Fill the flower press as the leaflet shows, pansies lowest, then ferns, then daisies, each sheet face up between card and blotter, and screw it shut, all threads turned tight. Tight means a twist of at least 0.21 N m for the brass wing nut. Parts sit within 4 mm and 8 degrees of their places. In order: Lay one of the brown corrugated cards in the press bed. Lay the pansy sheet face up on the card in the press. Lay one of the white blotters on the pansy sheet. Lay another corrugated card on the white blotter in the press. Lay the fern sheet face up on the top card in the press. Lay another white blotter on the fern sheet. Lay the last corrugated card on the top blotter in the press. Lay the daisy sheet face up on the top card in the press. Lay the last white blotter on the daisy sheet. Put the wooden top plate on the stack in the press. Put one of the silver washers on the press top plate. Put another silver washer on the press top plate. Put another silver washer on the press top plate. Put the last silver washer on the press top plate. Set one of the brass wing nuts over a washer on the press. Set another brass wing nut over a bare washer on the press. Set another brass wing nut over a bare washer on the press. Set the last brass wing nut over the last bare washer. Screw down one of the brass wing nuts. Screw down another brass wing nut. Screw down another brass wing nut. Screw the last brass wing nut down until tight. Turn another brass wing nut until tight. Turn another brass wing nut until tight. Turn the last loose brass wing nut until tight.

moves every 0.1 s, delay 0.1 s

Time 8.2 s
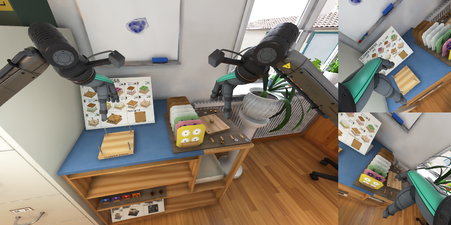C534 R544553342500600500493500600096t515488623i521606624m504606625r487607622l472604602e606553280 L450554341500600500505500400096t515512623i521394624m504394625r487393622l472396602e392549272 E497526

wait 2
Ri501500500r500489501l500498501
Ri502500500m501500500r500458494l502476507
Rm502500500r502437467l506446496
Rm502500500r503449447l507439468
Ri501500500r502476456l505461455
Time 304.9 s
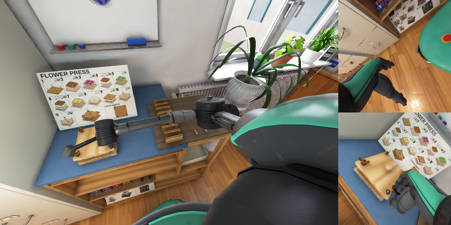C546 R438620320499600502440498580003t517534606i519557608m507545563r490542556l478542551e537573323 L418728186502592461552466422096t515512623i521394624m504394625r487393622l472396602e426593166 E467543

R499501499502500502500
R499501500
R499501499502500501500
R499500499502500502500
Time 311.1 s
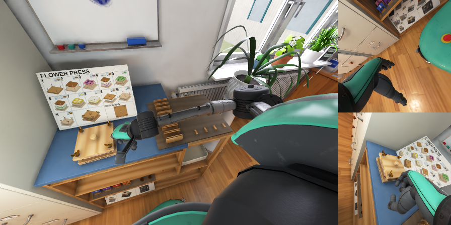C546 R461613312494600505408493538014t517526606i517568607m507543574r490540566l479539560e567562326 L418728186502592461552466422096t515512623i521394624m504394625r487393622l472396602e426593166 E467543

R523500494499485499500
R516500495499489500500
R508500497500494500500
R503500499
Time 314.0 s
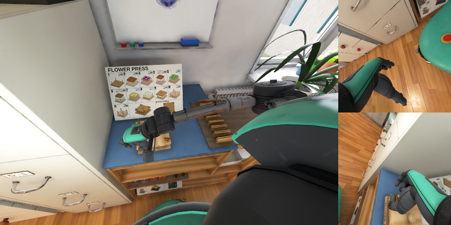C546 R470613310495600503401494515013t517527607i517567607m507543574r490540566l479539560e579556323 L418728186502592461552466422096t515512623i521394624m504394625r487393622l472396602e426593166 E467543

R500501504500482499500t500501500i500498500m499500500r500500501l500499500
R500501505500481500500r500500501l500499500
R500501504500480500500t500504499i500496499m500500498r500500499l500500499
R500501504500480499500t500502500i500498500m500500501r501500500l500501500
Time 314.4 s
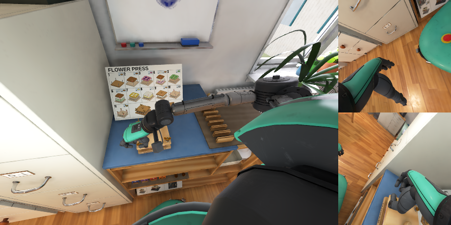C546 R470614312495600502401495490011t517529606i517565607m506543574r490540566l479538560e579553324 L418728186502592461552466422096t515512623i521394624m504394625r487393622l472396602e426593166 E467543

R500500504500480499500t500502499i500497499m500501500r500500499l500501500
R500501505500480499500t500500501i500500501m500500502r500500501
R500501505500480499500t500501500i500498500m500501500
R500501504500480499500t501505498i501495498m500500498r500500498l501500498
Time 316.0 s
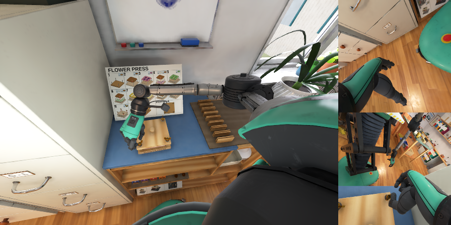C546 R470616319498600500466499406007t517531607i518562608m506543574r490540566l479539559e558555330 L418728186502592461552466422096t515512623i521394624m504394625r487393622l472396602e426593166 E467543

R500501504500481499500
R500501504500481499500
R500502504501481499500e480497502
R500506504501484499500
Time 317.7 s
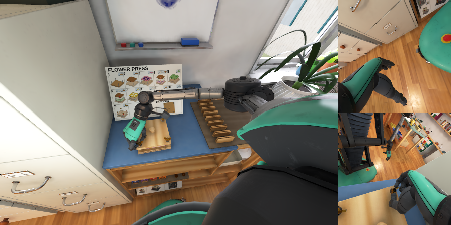C546 R470625322501600501438501422008t517531607i518563608m506543574r490540566l479539559e559557329 L418728186502592461552466422096t515512623i521394624m504394625r487393622l472396602e426593166 E467543

R501499501500550501500
R501499501500547501500
R501500500500545501500i499500499e521506489
R500500499500545501500t500500499e517522484
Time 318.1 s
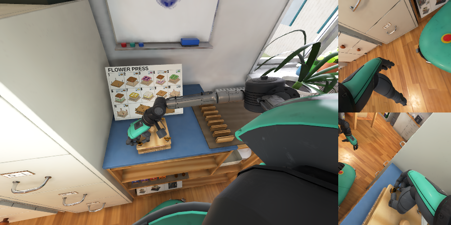C546 R470625322501600500402501479007t518531607i518563608m506543574r490540566l479539559e573555326 L418728186502592462552466422096t515512623i521394624m504394625r487393622l472396602e426593166 E467543

R501500499501549500500e511535480
R501499500501554500500
R501499501501557501500i500499500
R500499501501559501500
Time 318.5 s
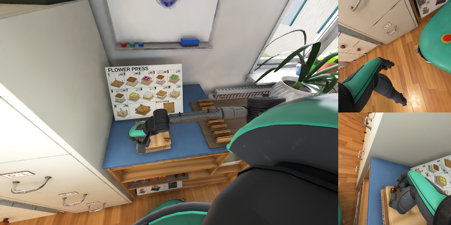C546 R471625322500600499412501547008t517531606i518564608m506543574r490540566l479539559e578566319 L418728186502592462552466422096t515512623i521394624m504394625r487393622l472396602e426593166 E467543

R501499500501560500500t501500500
R501499500501559499500
R501493499501538499500
R500485499501507499500t501501500
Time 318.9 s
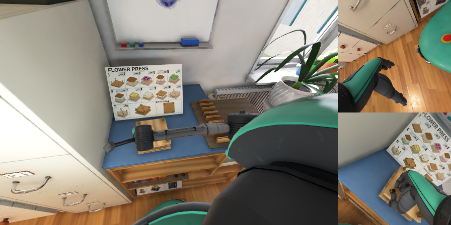C546 R471624322498600499472500596008t517531606i518563608m506543574r490540566l479539559e565580315 L418728186502592461552466422096t515512623i521394624m504394625r487393622l472396602e426593166 E467543

R499484501500476498500
R500492501500454498500e534468513
R500499500499443499500e541461511
R500500500499440500500t499500500
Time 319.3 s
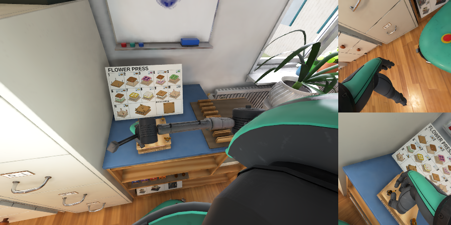C546 R471620322501600501438500579007t518531606i518563608m506543574r490540566l479539559e569576317 L418728186502592462552466422096t515512623i521394624m504394625r487393622l472396602e426593166 E467543

R499499500499443500500
R499500500499447501500
R499500501498449501500
R500500501498451501500
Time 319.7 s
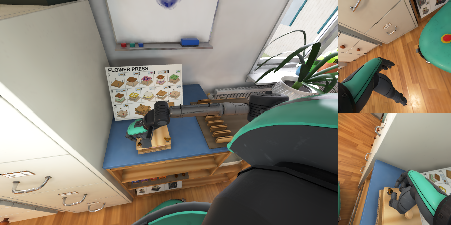C546 R470620322501600501401501513007t517531606i518563608m506543574r490540566l479539559e578564320 L418728186502592462552466422096t515512623i521394624m504394625r487393622l472396602e426593166 E467543

R499499500498451501500
R498499499499448500500
R498499499499444500500
R498499498498441500500
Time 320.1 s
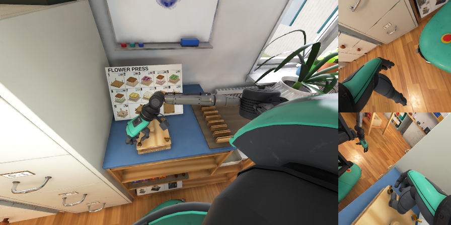C546 R470620322500600502416501446007t517531606i518563608m506543574r490540566l479539559e572562324 L418728186502592461552466422096t515512623i521394624m504394625r487393622l472396602e426593166 E467543

R499499497498439500500
R499499497498439500500
R499499497499439499500e444493508
R499499498499440499500
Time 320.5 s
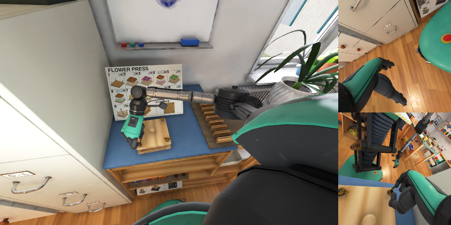C546 R470620322499600501484500401007t517531606i518563608m506543574r490540566l479539559e554565327 L418728186502592461552466422096t515512623i521394624m504394625r487393622l472396602e426593166 E467543

R500499499499442499500
R500507498499465499500e471496498
R500516499500495499500
R501515500500526499500
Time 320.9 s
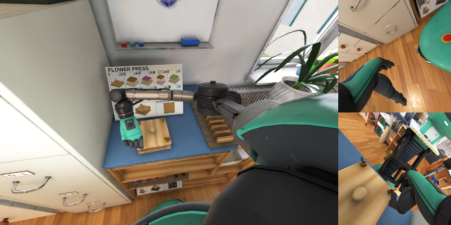C546 R470622321499600500543500410007t517531606i518563608m506543574r490540566l479539559e537562328 L418728186502592461552466422096t515512623i521394624m504394625r487393622l472396602e427593166 E467543

R501507501500546500500
R501501501500557500500
R501500501500560500500
R501499501500560500500
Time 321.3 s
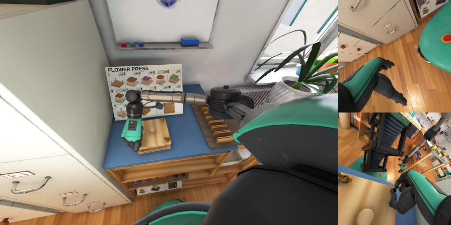C546 R470625322500600500481501402007t516531606i518563608m506543574r490540566l479539559e548565327 L418728186502592461552466422096t515512623i521394624m504394625r487393622l472396602e426593166 E467543

R501499501500560501500t502500500
R501499501501558501500
R501499501501555501500
R501499500500552501500
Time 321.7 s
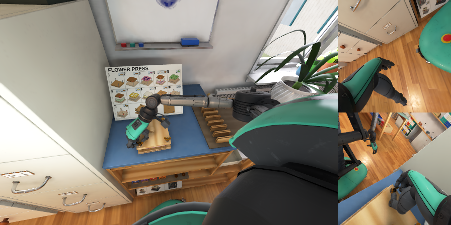C546 R470625322501600501415501447008t518531606i518563608m506543574r490540566l479539559e568565324 L418728186502592462552466422096t515512623i521394624m504394625r487393622l472396602e426593166 E467543

R501500500500549501500t501500500i500499500
R501500500501548501500
R501499500501549501500
R501499500501551501500
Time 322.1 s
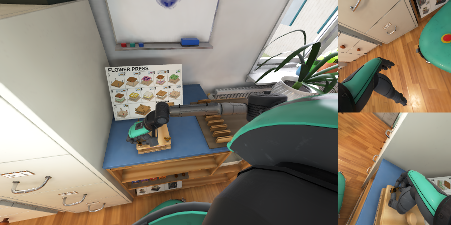C546 R470625322501600500401501513008t518531606i518563608m506543574r490540566l479539559e578564320 L418728186502592462552466422096t515512623i521394624m504394625r487393622l472396602e426593166 E467543

R501499500501554500500
R500499500501558500500t500500501
R500499500501560500500
R501499499501559500500t499500500
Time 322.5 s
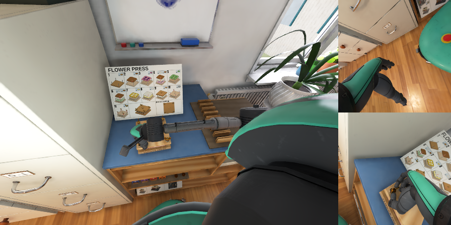C546 R471625322499600499438500578008t518530607i518563608m506543574r490540566l479539559e574575316 L418728186502592461552466422096t515512623i521394624m504394625r487393622l472396602e426593166 E467543

R501493499501538499500t500501499
R500484499501508499500
R500484501501476499500
R500492501500454499500t501502499e535468514
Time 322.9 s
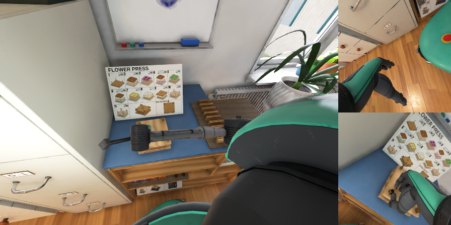C546 R471621322499600500470500595008t517530607i518563608m506543574r490540566l479539559e563584312 L418728186502592462552466422096t515512623i521394624m504394625r487393622l472396602e427593166 E467543

R500498501500443499500t500501500e541461514
R500499500499440500500
R499500500499442500500
R499499500499445501500e511463514
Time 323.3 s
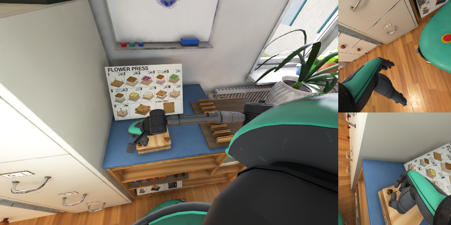C546 R471620322501600500412501547007t518531606i518563608m506543574r490540566l479539559e576571317 L418728186502592461552466422096t515512623i521394624m504394625r487393622l472396602e426593166 E467543

R499499501499448501500e498462519
R499498503499452501500
R499499502498453500500
R498499499498450500500
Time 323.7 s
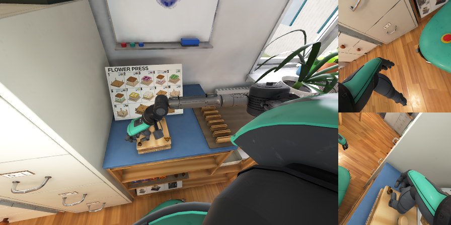C546 R470620322501600501402501478007t518531606i518563608m506543574r490540566l479539559e577558323 L418728186502592461552466422096t515512623i521394624m504394625r487393622l472396602e426593166 E467543

R498499499498446501500
R498499498498443501500
R499499498499441500500e450504510
R499499498499440499500
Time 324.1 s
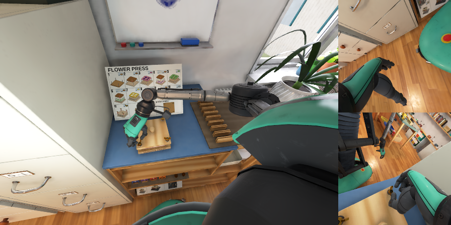C546 R470620322499600500443500417007t518531606i518563608m506543574r490540566l479539559e564561327 L418728186502592461552466422096t515512623i521394624m504394625r487393622l472396602e426593166 E467543

R499499498499440499500e444496506
R500500497499440499500e446492504
R500499498500440499500
R500499499500456499500
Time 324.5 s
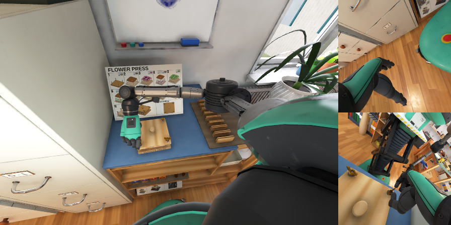C546 R470620321499600500523500403007t518531606i518563608m506543574r490540566l479539559e544559330 L418728186502592461552466422096t515512623i521394624m504394625r487393622l472396602e426593166 E467543

R500499500500479499500
hold
R501500500
hold
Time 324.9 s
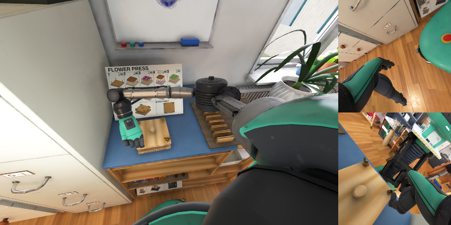C546 R470620321499600500550500413007t518531606i518563608m506543574r490540566l479539559e535558329 L418728186502592461552466422096t515512623i521394624m504394625r487393622l472396602e426593166 E467543

hold
hold
R500509499500508500500
R499517499500518500500
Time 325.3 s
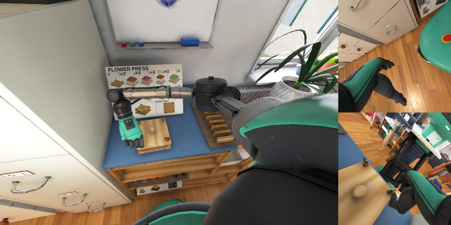C546 R470620321500600500549500413007t518531606i518563608m506543574r490540566l479539559e535558329 L418728186502592461552466422096t515512623i521394624m504394625r487393622l472396602e426593166 E467543

R500515500500535500500e524508500
R500506502500550500500e539504501
R501500502500558500500e551502500
R501500502500559501500
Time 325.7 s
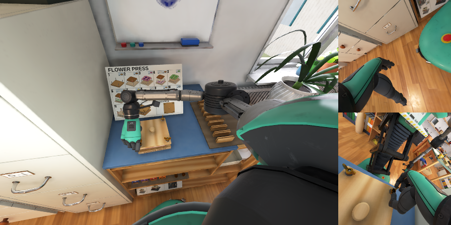C546 R470625321500600500497500400007t517531606i518563608m506543574r490540566l479539559e543561329 L418728186502592461552466422096t515512623i521394624m504394625r487393622l472396602e426593166 E467543

R501500501501560501500t501500500
R501499501501560501500e552493492
R501499501500556501500
R501499501500552501500
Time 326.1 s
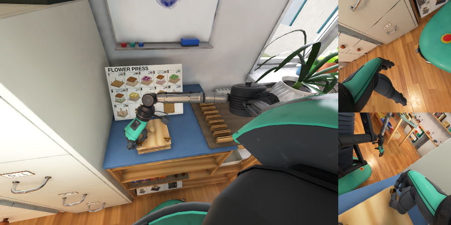C546 R470625322501600501424501434008t517531607i518563608m506543574r490540566l479539559e564561327 L418728186502592461552466422096t515512623i521394624m504394625r487393622l472396602e426593166 E467543

R502499500500550501500e529499489
R501499499501549501500t502500500e524512485
R501500498501549501500e518528479
R501500498501553500500e508537476
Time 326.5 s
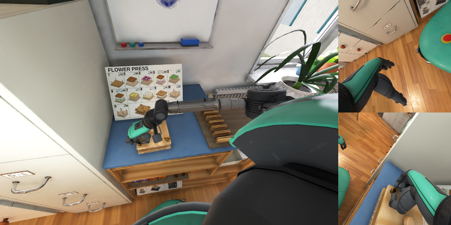C546 R470625322501600500400501498008t517531607i518563608m506543574r490540566l479539559e576560322 L418728186502592461552466422096t515512623i521394624m504394625r487393622l472396602e426593166 E467543

R501499499501557501500
R500498500502560501500
R500498500502561500500
R500498499502561500500t501501499
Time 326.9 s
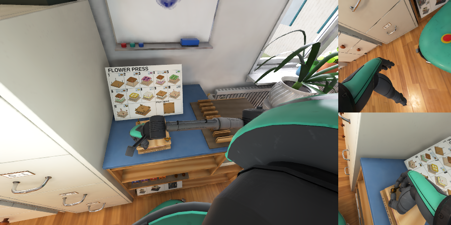C546 R470625322500600499428501569008t518530607i518563608m506543574r490540566l479539559e576575315 L418728186502592462552466422096t515512623i521394624m504394625r487393622l472396602e426593166 E467543

R500496499502553500500
R500488499501526499500
R500482501501495499500t500501499
R500485502501466499500e526476516
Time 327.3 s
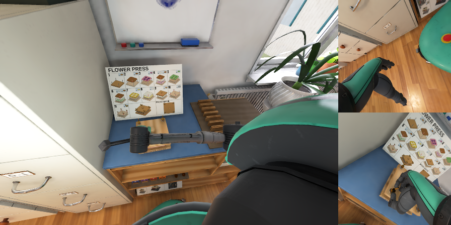C546 R471622322499600499474500596008t518530607i518563608m506543574r490540566l479539559e562588309 L418728186502592462552466422096t515512623i521394624m504394625r487393622l472396602e427593166 E467543

R499494502500449500500e539465517
R500499501499442500500t499500500e540461515
R499499500499441500500
R499500500499443500500
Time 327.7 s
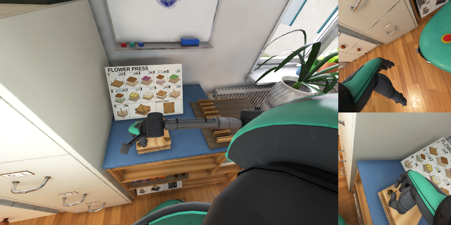C546 R470620322501600500418501558007t518531606i518563608m506543574r490540566l479539559e574576314 L418728186502592461552466422096t515512623i521394624m504394625r487393622l472396602e426593166 E467543

R499499501499446501500
R499498501498448501500
R499498501498448501500
R498498500498446501500
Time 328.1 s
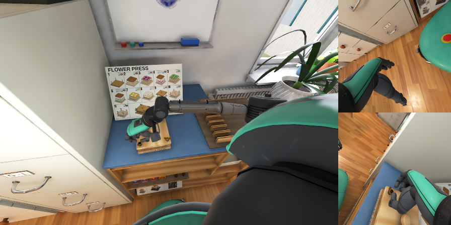C546 R470620322501600501401501486007t517531606i518563608m506543574r490540566l479539559e578566319 L418728186502592461552466422096t515512623i521394624m504394625r487393622l472396602e426593166 E467543

R498500499499443501500
R498500498499441501500
R499499498498440500500
R499498498498439499500e445499510
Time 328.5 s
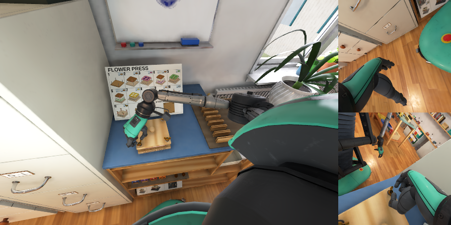C546 R470620322499600501440500420007t517531606i518563608m506543574r490540566l479539559e565567324 L418728186502592461552466422096t515512623i521394624m504394625r487393622l472396602e426593166 E467543

R499499498499439499500e444492509
R500499498500440500500
R500499498500440500500e451486504
R500504498500456499500e464485503
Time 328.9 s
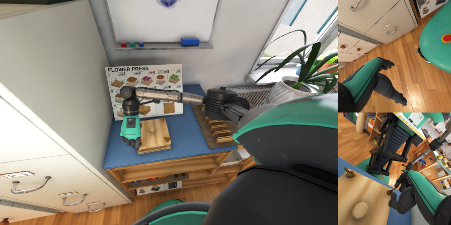C546 R470620321498600500519500402007t517531606i518563608m506543574r490540566l479539559e545566327 L418728186502592461552466422096t515512623i521394624m504394625r487393622l472396602e426593166 E467543

R500513500500486498500e485494501
R501516500500518499500e510505499
R501510501500542500500
R501502502500555500500
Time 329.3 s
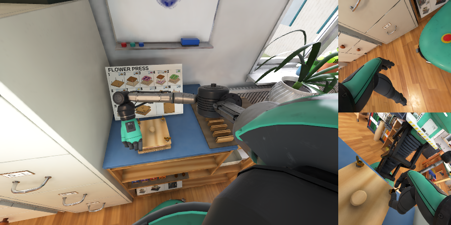C546 R470625321500600500527500404007t517531606i518563608m506543574r490540566l479539559e538564328 L418728186502592461552466422096t515512623i521394624m504394625r487393622l472396602e427593166 E467543

R501500502500559500500
R501500501500560500500t501500501
R501500501501560500500
R502499501501559501500t502500501
